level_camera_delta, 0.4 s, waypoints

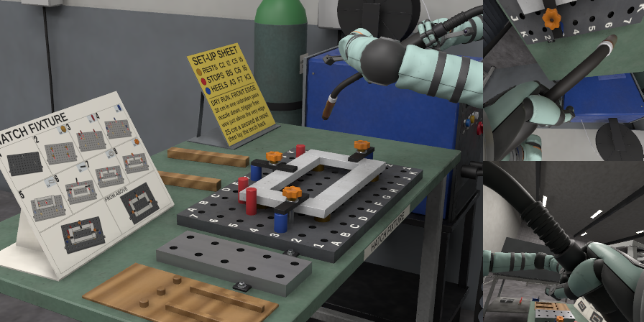R 454 285 1731, -10 42 -90, -63 -73 -27, 0, tips 15 17 106, 16 24 78, 4 24 73. L 321 357 1862, 3 -8 100, -56 -83 -5, 0, tips 22 -44 99, 16 -32 57, 5 -24 53. Base. Camera 623, 0 32 95, 100 0 0

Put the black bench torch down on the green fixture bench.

R465547509532502514500t500509499i499494492m500496491 L466494522530501514500t500496498i498499493m501497496 B500500500
